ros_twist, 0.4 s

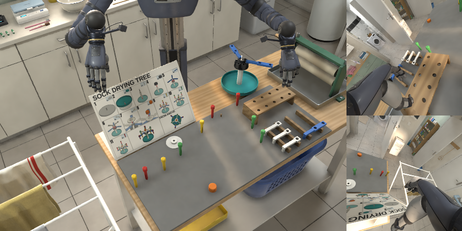R 546 -240 1195, 0 0 -100, 100 0 0, 96, tips 15 -12 123, 21 106 124, 4 106 125, -13 107 122, -28 104 102. L 372 515 1023, 0 5 -100, -100 -4 0, 54, tips 15 -12 124, 23 -81 125, 6 -81 125, -10 -40 65, -21 -39 60. Base. Camera 1545 81 1984, -71 -5 -71, -1 100 -5

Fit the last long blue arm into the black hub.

right_twist: {linear: {x: 0.000, y: 0.000, z: 0.000}, angular: {x: 0.00, y: 0.00, z: 0.00}}
right_gripper: {position: 0.096}
right_thumb: {thumb_x: 0.000, thumb_y: 0.000, thumb_z: 0.000}
right_index: {index_x: 0.000, index_y: 0.000, index_z: 0.000}
right_middle: {middle_x: 0.000, middle_y: 0.000, middle_z: 0.000}
right_ring: {ring_x: 0.000, ring_y: 0.000, ring_z: 0.000}
right_little: {little_x: 0.000, little_y: 0.000, little_z: 0.000}
left_twist: {linear: {x: 0.200, y: 0.131, z: -0.094}, angular: {x: 0.11, y: 0.04, z: 0.58}}
left_gripper: {position: 0.054}
left_thumb: {thumb_x: 0.000, thumb_y: 0.000, thumb_z: 0.000}
left_index: {index_x: 0.000, index_y: 0.000, index_z: 0.000}
left_middle: {middle_x: 0.000, middle_y: 0.000, middle_z: 0.000}
left_ring: {ring_x: 0.000, ring_y: 0.000, ring_z: 0.000}
left_little: {little_x: 0.000, little_y: 0.000, little_z: 0.000}
cmd_vel: {linear: {x: 0.000, y: 0.000}, angular: {z: 0.000}}
